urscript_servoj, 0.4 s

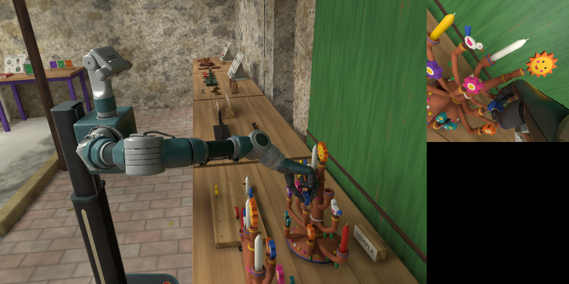R joints 114 45 -121 83 -118 46 -142, 725 -271 220, 25 -32 -91, 96 21 19, 6, tips 15 37 124, 23 58 125, 6 57 125, -10 43 56, -22 41 51. Torso joints 664. Base. Camera 525 -1064 759, -8 91 -40, 100 6 -6
servoj([1.9895, 0.7788, -2.1045, 1.4461, -2.0573, 0.8077, -2.4854])
rq_move(239)
set_thumb([0.015, 0.037, 0.124])
set_index([0.023, 0.058, 0.125])
set_middle([0.006, 0.057, 0.125])
set_ring([-0.010, 0.043, 0.056])
set_little([-0.022, 0.041, 0.051])
set_torso([0.664])
set_base([0.000, 0.000, 0.0000])

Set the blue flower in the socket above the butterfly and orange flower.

servoj([1.9725, 0.7824, -2.1072, 1.4527, -2.0830, 0.7984, -2.4633])
rq_move(255)
set_thumb([0.016, 0.050, 0.119])
set_index([0.023, 0.051, 0.122])
set_middle([0.005, 0.050, 0.122])
set_little([-0.021, 0.041, 0.051])
